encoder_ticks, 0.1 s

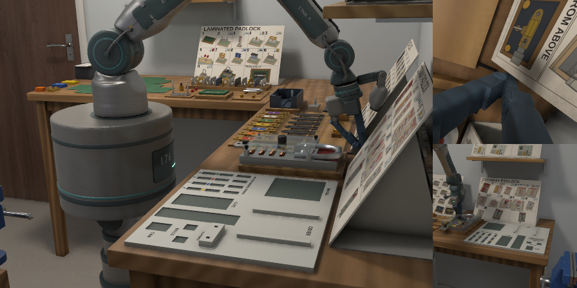R joints -8 47 94 0 24 90, 684 90 25, 26 4 -97, 96 13 26, 0. Torso joints 213. Base. Camera 748 -1232 423, -32 90 -29, 95 32 -3
1959,2577,3114,2048,2326,3075,0,213,0,0,2048

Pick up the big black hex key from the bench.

1959,2579,3118,2049,2317,3073,0,213,0,0,2048
